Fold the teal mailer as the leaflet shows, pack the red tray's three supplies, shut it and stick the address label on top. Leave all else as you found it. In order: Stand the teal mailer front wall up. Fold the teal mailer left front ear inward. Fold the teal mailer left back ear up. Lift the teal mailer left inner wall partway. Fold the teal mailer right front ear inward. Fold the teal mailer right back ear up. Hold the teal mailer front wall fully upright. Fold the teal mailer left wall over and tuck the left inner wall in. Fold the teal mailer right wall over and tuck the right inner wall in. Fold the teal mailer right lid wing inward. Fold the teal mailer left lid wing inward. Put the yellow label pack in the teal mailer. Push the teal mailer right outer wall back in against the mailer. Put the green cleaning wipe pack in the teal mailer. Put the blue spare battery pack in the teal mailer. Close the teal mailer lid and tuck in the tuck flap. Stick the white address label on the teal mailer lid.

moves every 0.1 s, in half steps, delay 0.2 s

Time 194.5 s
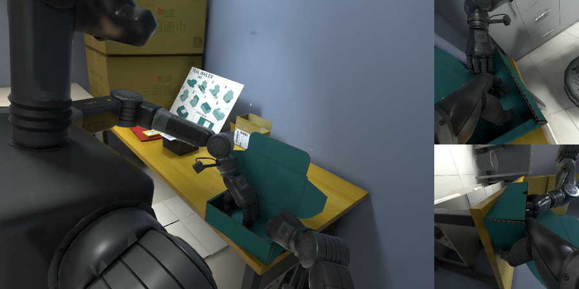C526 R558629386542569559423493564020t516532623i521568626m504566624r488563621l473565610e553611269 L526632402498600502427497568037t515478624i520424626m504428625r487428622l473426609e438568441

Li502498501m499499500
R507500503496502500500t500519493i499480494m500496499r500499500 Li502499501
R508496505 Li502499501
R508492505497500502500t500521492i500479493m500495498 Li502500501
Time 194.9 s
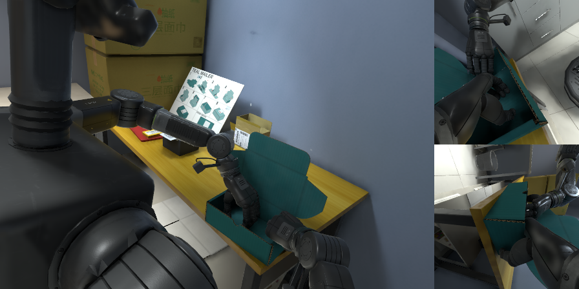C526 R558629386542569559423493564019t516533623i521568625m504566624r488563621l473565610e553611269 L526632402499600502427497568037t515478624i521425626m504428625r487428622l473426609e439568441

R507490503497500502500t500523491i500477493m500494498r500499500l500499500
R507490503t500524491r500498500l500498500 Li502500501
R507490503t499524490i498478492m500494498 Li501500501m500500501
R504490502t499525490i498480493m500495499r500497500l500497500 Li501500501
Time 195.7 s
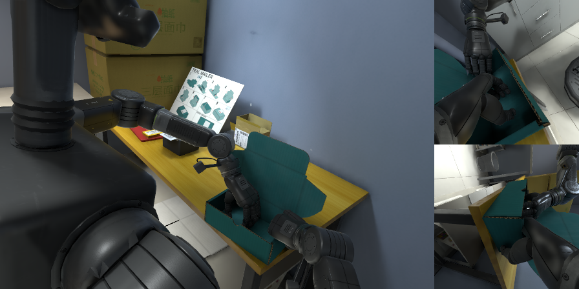C526 R560629386541572556423494564004t517540622i521558624m504560623r487560621l472561610e554610271 L527632402498600502427498568035t515478624i522428626m504428626r487428622l473426609e439568441

Rt500527486r501494498l501497499 Lm501501499
Rt500530485i494480492m500493498 Li500499500
Ri490480491m500493497
Lm500499500
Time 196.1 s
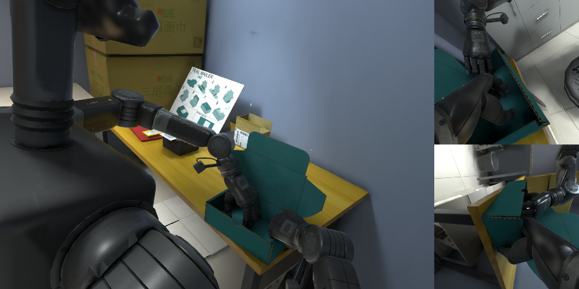C526 R560629386541572556423494564003t518539623i530556624m505558623r488559621l473560609e554610271 L527632402498600502427498568035t515478624i521427626m504428625r487428622l473426609e439568441

R502498499t498526488i491482492m500495498l501499500
R501502502503502498500t498521491i496483493m500495498r501495498
R501508502507502496500t498518492i497485493m500496498r501496498 Li501500501
R504514502511500491500t498517493i496486494
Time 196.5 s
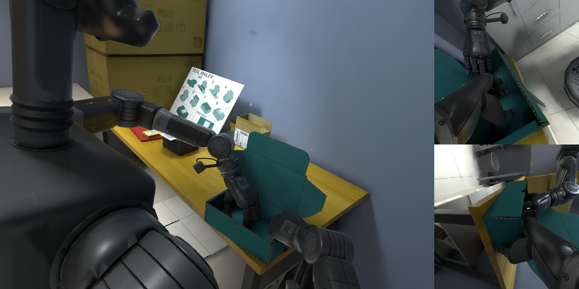C526 R559629386542571556423494564003t516539623i524557625m504559624r488559621l473560609e554610271 L526632402498600502427497569036t515478624i521427625m504428625r487428622l473426609e439568441

R504516502512500490500t499516494i497487495m500497498r500497499l501499499
R503520501511500488500t499515495i498489496r500498499
R503524501511500488500t502517493i499490496m500499500l499500500
Rl498501500 Li502501500
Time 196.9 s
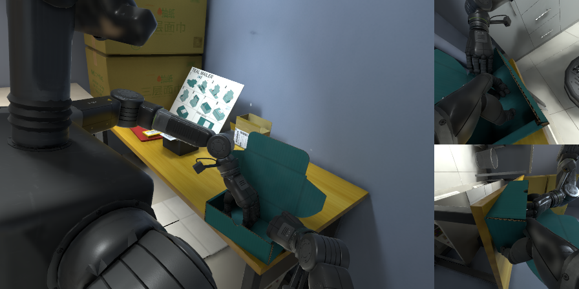C526 R559629386545566560424494564005t516538623i521557625m504558623r488559621l474560609e552611268 L526632402499600502427497568036t515478624i521427625m504428625r487428622l473426609e439568441

Rt501516493r500499500
Rt501516494l499499500
Rt501515494l500499500 Li502502501
Rr500498499
hold
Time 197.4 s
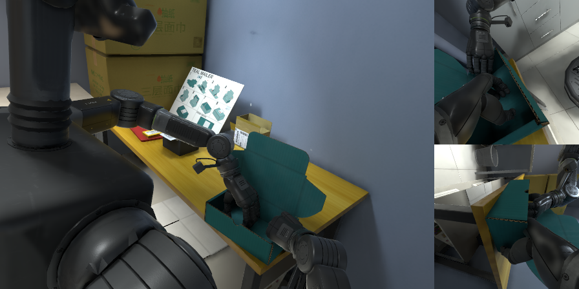C526 R559629386546565560424494565005t516538623i521557625m504559624r488560621l473561609e552612268 L526632402499600502427498568036t515478624i521427625m504428625r487428622l473426609e439568441

R504522502507496493500t501511496i500492497
R505518504502492499500t500504499i500497499m500499500r500499500 Li501502500
R505512508493488504500t500499500i500501500m500501500r500501500l500501500
R504506510492492505500t500499500i499502500m500502500r500502500l500502500 Li501502500
R499498510490498504500t501499500i500502500m500503500r500503500l500503500
R491484508484504505500t500499500i500503500m500503500r500503500l500503500 Li501502501
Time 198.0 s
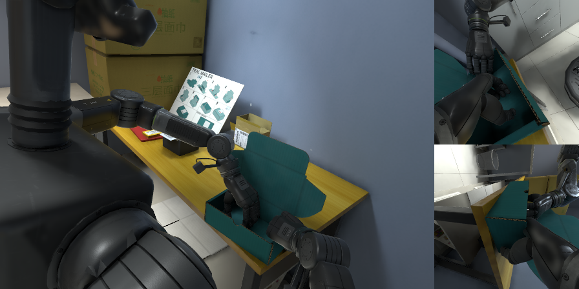C526 R559630386543569559422495563007t515537623i521558625m504559624r488560621l473561609e554610270 L526632402499600502427498568036t515478624i521428625m504428625r487428622l473426609e439569441

R486468504480506506500t500494500i500507500m500506500r500506500l500507500
R482452497477504512500t499490500i500510500m500508501r500508500l500509500
R482444495476502518500t499489500m500506501
R487448494481498522500
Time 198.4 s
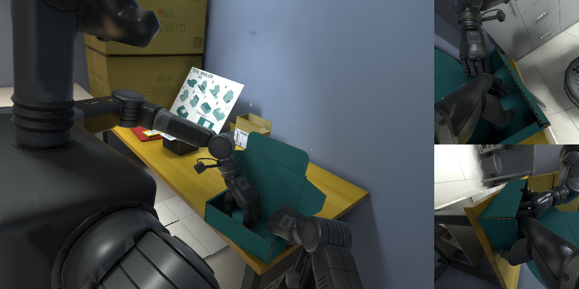C526 R559627387541577550424499564016t516532624i521562625m504564624r488564621l473565609e557609276 L527632402498600502427497569035t515478624i521429625m504428625r487428622l473426609e439568441

R492460495488496522500t500498500 Li501501500
R494466494492494521500
R494468494492494521500
R495472496492496521500 Li500501501
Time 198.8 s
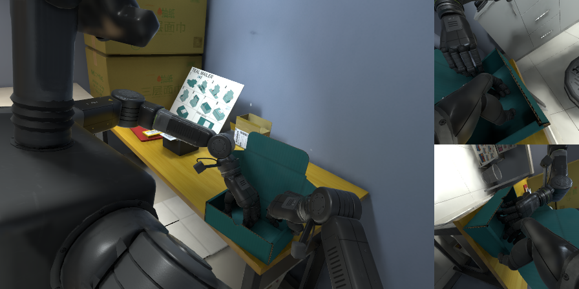C526 R556617385527588538423496564032t515522624i521570625m504569625r488570621l473572609e562603284 L527632402498600502427497569035t515478624i521428625m504428625r487428622l473426609e439568441

R495478496492496521500
R497482495492496521500t500500501 Li500500501
R500482493492496521500
R511482484486498523500
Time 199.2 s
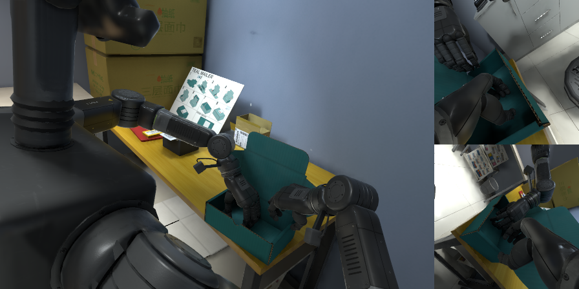C526 R554612384512593534422487561031t515523624i521570625m504569625r488570621l473572609e563602287 L527632402498600502427497569035t515478624i521429626m504428625r487428622l473426609e439568441

R523482473482498528500
R532480468479498530500
R534482464481498531500
R542486457492498529500
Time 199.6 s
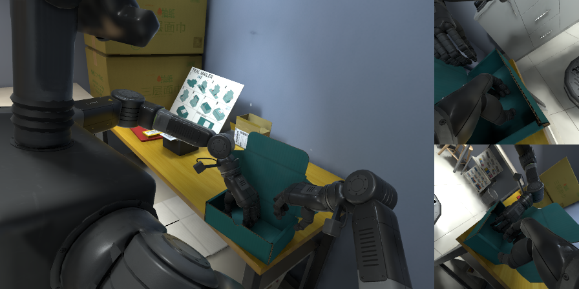C526 R556609381497596527424480561031t515523625i521570625m504569625r488570621l473572609e564600288 L526632402498600502427497569035t515478624i521428626m504428625r487428622l473426609e439568441

R550494448506500529500
R556500439518500529500 Li501500500
R554502443520500525500
R534500464514500515500
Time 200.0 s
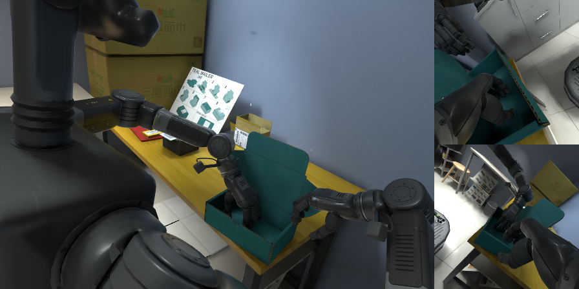C526 R564607371476595521428468562031t515523625i521570625m504569625r488570621l473572609e565598286 L526632402498600502427498569035t515478624i521428626m504428625r487428622l473426609e439568441

hold
R497498499 Li501499501
hold
hold
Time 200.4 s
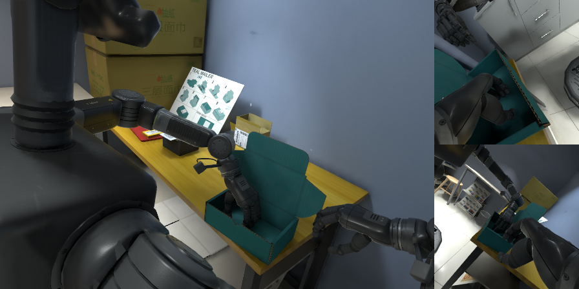C526 R572607364464588531433453557031t515523625i521570625m504569625r488570621l473572609e563600280 L527632402498600502427497569035t515478624i521428625m504428625r487428622l473426609e439568441

Li501500501
R503500505501500502500
R527500528504504507500
R552500550509508511500
R567502562513512513500 Li501500501
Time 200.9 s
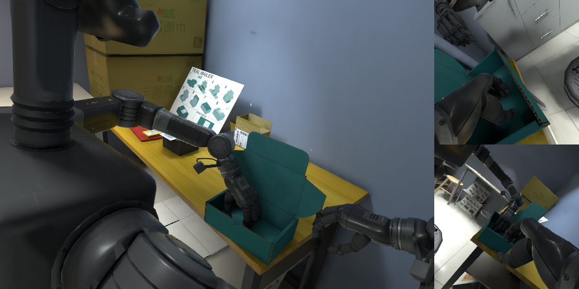C526 R572607364464588531433453558031t515523625i521570625m504569625r488570621l473572609e563600281 L526632402498600502427497569036t515478624i521428625m504428625r487428622l473426609e439568441

R567502562513512513500
R557502561512504511500
R541502562511496510500
R511500555509492506500
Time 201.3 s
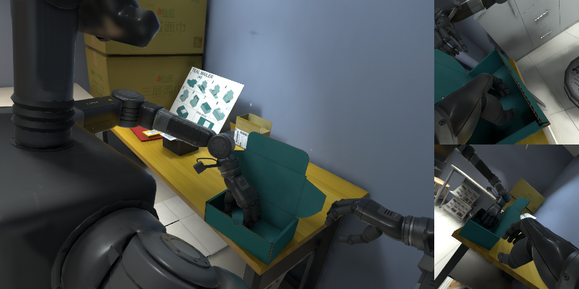C526 R584607375459582540442442558031t515523625i521570625m504569625r488570621l473572609e565598296 L527632402498600502427497569035t515478624i521428625m504428625r487428622l473426609e439568441

R482498542504492502500
R464498532502492499500
R458498527
R462498503499504498500e494534461
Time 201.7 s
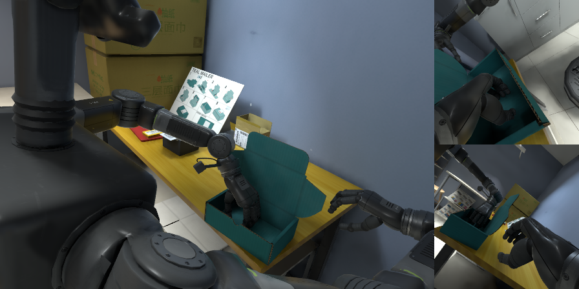C526 R587607387452576543443436551031t515523625i521570625m504569625r488570621l473572609e565592313 L527632402498600502427498569035t515478624i521428625m504428625r487428622l473426609e439568441

R470496474496514498500
R470496455493522493500 Li500500501
R461494456489526490500
R456494468489524490500
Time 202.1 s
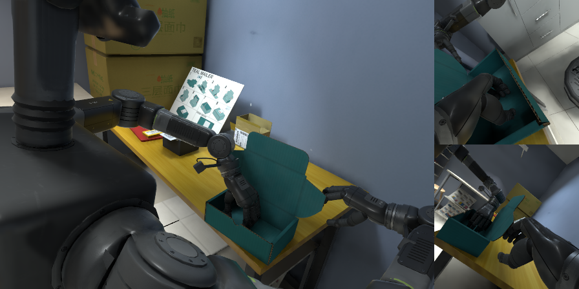C526 R580608386456578544445438555031t515523625i521570625m504569625r488570621l473572609e563600299 L527632402498600502427498569035t515478624i521428625m504428625r487428622l473426609e439568441

R461494482490520492500
R465496489491516494500i500501501 Li500497501
R466498491491516494500 Li500496501
R465498496491516494500i501503501
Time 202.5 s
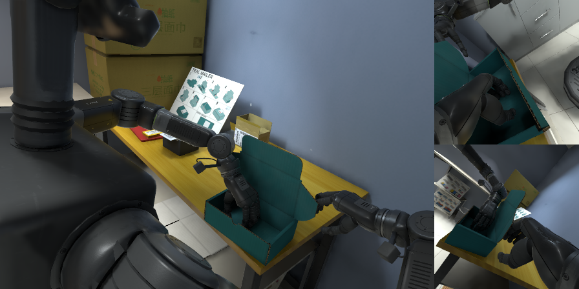C526 R574607380467584544450445567030t515523625i521568625m504569625r488570621l473572609e562603286 L526632402498600502427497569034t515478624i521430625m504428625r487428622l473426609e439568441

R466496502490516495500
R467496507490516495500i501504501 Li501495501
R467496507489516493500
R470496509490518495500i500505500 Li501495501
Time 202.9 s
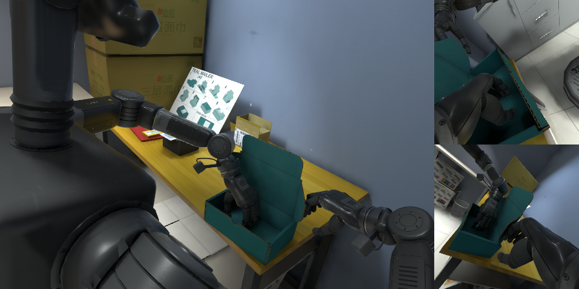C526 R568607379476588541456452576030t515523625i521568625m504569625r488570621l473572609e561603278 L526632402498600502427497569035t515478624i521430625m504428625r487428622l473426609e439568441

R472496513491518496500
R474496514491518496500 Li500495501
R475496516490520495500 Li500494502
R475496520491520496500i500499500m500502501
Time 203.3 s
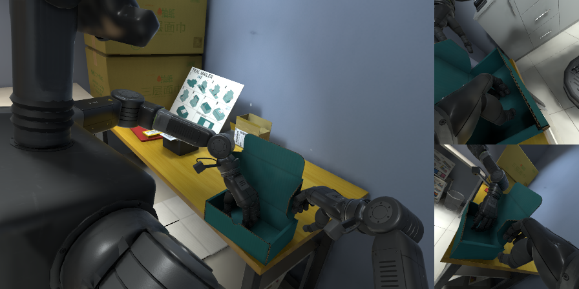C526 R562606381484591537465459585031t515523625i521570625m504569625r488570621l473572609e561601275 L526632402498600502427497569035t515478624i521429625m504428625r487428622l473426609e439568441

R477496524491518496500i500498500m501503501
R478494525492518498500i500498500 Li501489502m499500501
R481494526492518495500m501504501 Li501488502
R483496530493524497500i500499500 L493520500i501487502m499500501
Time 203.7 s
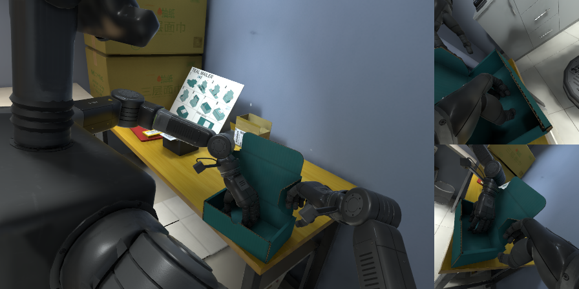C526 R559606384491594534478465591031t515523625i521571626m503568625r488570621l473572609e562600276 L526632402498600502427497569033t515478624i521433625m504428625r487428622l473426609e439568441

R486498537496532498500m500503500 Li501486502
R491500539499538498500
R495500536499540498500 Li501485502m500499501
R499500532500540500500 Li501484502
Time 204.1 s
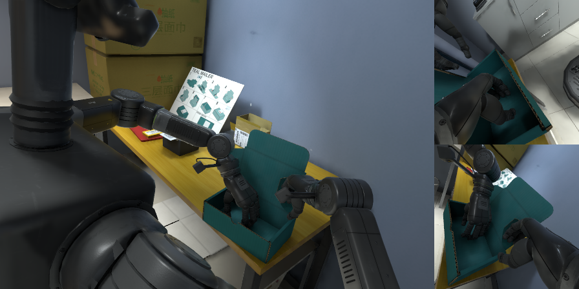C526 R555605389498595531494469595032t515523625i521570626m504570626r488570621l473572609e563601282 L526632402498600502427497569033t515478624i521432625m504428625r487428622l473426609e439568441

R500498526500538500500e494512544 Li501483502
R499498517499536498500r499501501 Li501482502
R498498508499532498500m500504501
R499498503500520500500r499501501 Li501482501m500500501
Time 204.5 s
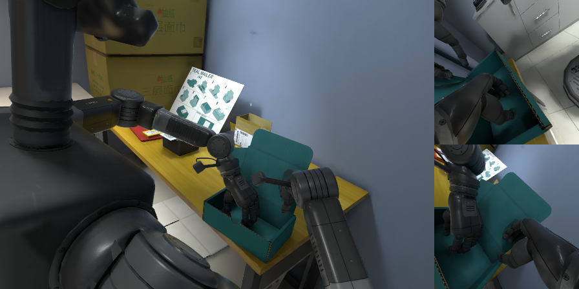C526 R555605396507595530523469592031t515523625i521570626m504569625r488570621l473572609e561605292 L526632402498600503427497569034t515478624i521432625m504427625r487428622l473426609e439568441

R501500497 Li502481501
R494500475r501500499 Lm500501501
R490500450m499503501 Li501483501
R500500436499494498500
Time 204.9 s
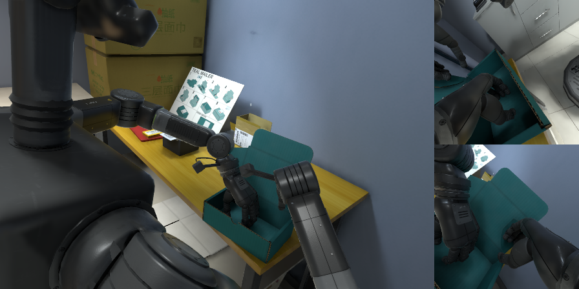C526 R554605396510595530533469589032t515523625i521570626m505570625r487571622l473572609e560606294 L526632402498600502428497569036t515478624i521429625m504427625r487428622l473426609e438568441

R517500433497486499500m499501500 Lm500501501
R534500438498478501500m500499500
R540498447498474501500m500498499 Lm500501501
R529498467500482500500m500498500
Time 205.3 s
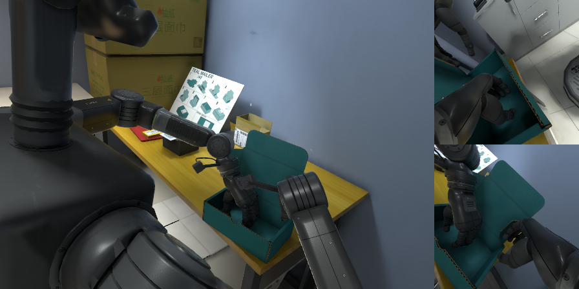C526 R554605385510595530529469590033t515523625i521570626m504573626r488571621l473572609e561604281 L526632402498600502428497569036t515478624i521427625m504427625r487428622l473426609e438568441

R511498488m500498500 Li500486502
R502500499 Li500487502m501501501
hold
Li500488501
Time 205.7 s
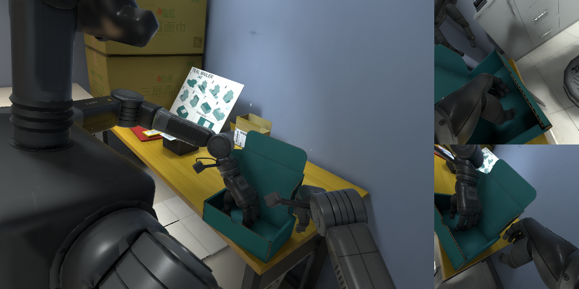C526 R560605377506595530518469593032t515523625i521570626m504571626r488571621l473572609e562597269 L526632402498600502428497569036t515478624i521426625m504428625r487428622l473426609e438568441

hold
R499496498500498500500t500499500i500502500m500502500r500501500l500502500 Li500489501
R487484482494494501500t500495500i500505500m500505500r500505500l500505500
R472470466487488501500i500505500 L494518499i500490500
R447476460484486501500 L494482499m499499499
